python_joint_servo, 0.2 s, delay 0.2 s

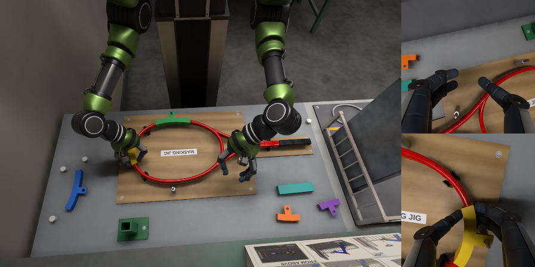R joints 23 -20 94 36 -92 44, 317 -236 43, 20 3 -98, 24 -97 2, 19, tips 0 -17 146, 12 18 147, -12 20 146. L joints -4 -17 105 47 -79 58, 421 100 142, 44 -16 -88, -34 -94 0, 34, tips 0 26 146, 12 -25 147, -12 -25 147. Torso joints 845. Base. Camera 629 -35 825, -46 5 -89, 7 100 2
right.servo_j([0.406, -0.347, 1.642, 0.634, -1.605, 0.766])
right.gripper.move(0.019)
right.move_thumb(0.000, -0.017, 0.146)
right.move_index(0.012, 0.018, 0.147)
right.move_middle(-0.012, 0.020, 0.146)
left.servo_j([-0.070, -0.300, 1.834, 0.819, -1.372, 1.017])
left.gripper.move(0.034)
left.move_thumb(0.000, 0.026, 0.146)
left.move_index(0.012, -0.025, 0.147)
left.move_middle(-0.012, -0.025, 0.147)
torso.move(0.845)
base.move(0.000, 0.000, 0.000)

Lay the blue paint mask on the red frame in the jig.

right.servo_j([0.504, -0.295, 1.708, 0.589, -1.752, 0.696])
right.gripper.move(0.051)
right.move_thumb(0.000, -0.034, 0.145)
right.move_index(0.012, 0.034, 0.146)
right.move_middle(-0.012, 0.034, 0.147)
left.servo_j([-0.071, -0.299, 1.833, 0.819, -1.371, 1.018])
left.move_thumb(0.000, 0.025, 0.146)
left.move_index(0.012, -0.024, 0.147)
